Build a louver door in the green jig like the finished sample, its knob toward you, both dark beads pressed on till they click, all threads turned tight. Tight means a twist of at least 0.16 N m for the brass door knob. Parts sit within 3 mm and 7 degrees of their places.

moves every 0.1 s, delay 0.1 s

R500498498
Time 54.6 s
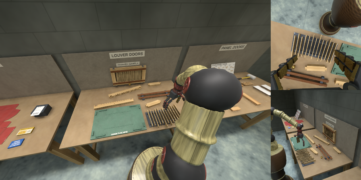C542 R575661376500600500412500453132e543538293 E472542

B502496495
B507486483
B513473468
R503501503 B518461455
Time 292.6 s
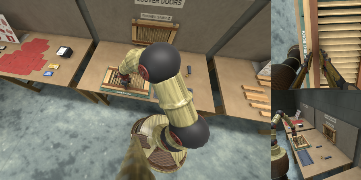C566 R476700347500600500518500598025e513550293 E511566

R501503499
R501499499
R501497499
R501495499
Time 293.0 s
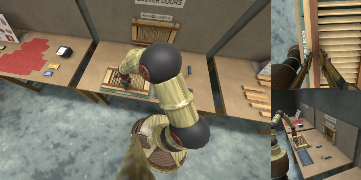C566 R477700346500600500518500598025e514549291 E511566

hold
hold
R501496499
R500498499500500500510
R500498499500500500509
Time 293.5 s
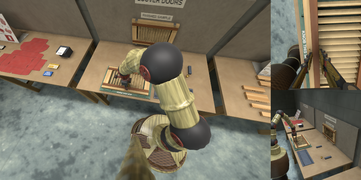C566 R477700346500600501518499598025e515549290 E511566

hold
hold
hold
hold
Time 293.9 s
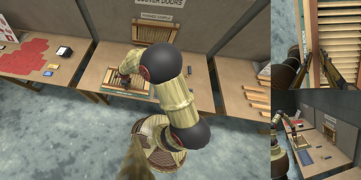C566 R477700346500600501518499598031e514549290 E511566

hold
hold
R501495499
R502490499
R503478499
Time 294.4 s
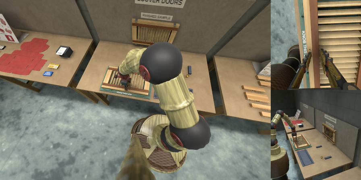C566 R477699346500600500518500598034e515549290 E511566

R507470499500498500500
R521471503500493500500
R538480507500487500514
R548490511500484500500
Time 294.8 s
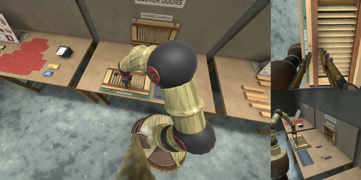C566 R481689347500600501513499599034e520544285 E511566

R552497512500482499500
R553500512500481499500
R554500511500481499500
R554499511500481499500
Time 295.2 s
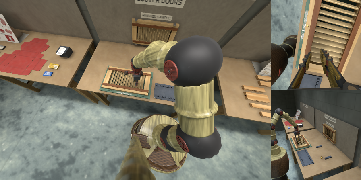C566 R502687352499600501487499599035e530541285 E511566

R554499512500481499500
R554499512501481499500
R554500512501481499500
R554500512500481498500
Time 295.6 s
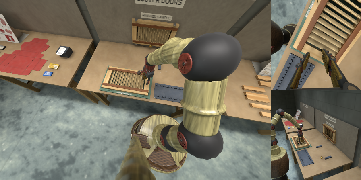C566 R525687358499600500460499591048e539541287 E511566

R554500512500481498500
R554499512501481499500
R555499512501482499500
R555500512500482499500
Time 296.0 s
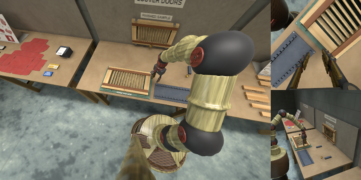C566 R547688363499600500435499576048e548542290 E511566

R554500513500481499500
R554500512501481498500
R554500512501481498500
R554500512500481499500
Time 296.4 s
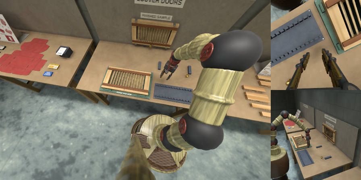C566 R570688369499600500417499556048e557545295 E511566

R554500512500481499500
R554500512501481499500
R554500512501481499500
R554499512501482498500
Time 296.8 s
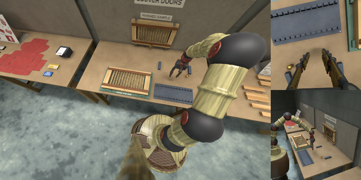C566 R593689375498600500404499529048e568550300 E511566

R553499512500482498500
R553500512500481499500
R553500512500481499500
R550501511501482499500
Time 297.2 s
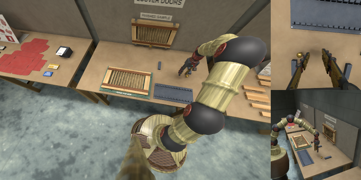C566 R616689381499600499400499502048e579557305 E511566

R545504510501484499500
R532512507501489499500
R517518504501494499500
R505515501500497498500
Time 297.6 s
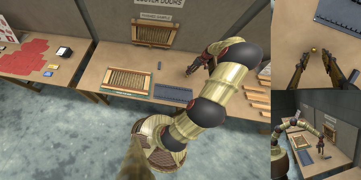C566 R635692385498600500402498479048e589565310 E511566

R499507500
R498501500501500499500
hold
hold
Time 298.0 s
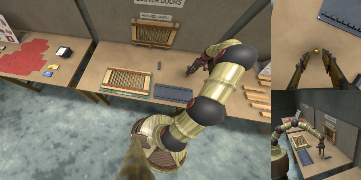C566 R637697386500600500403500476048e591568311 E511566

hold
hold
hold
R498498499
R497497499
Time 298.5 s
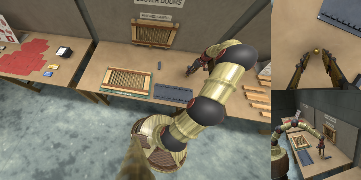C566 R637697386500600500403500476048e591568311 E511566

R497498499
hold
R498498499
hold
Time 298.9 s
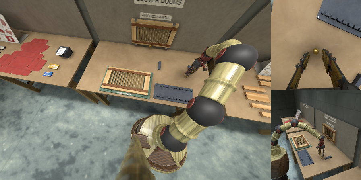C566 R636697386500600500403500476048e590568311 E511566

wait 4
R499501499
R499505499
R499512499
R499517500
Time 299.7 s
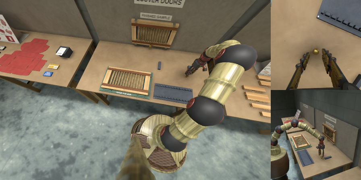C566 R636699386500600500403500476048e591569312 E511566

R498519500
R498516500500500499460
R499510499500500499460
R499504499500500500460
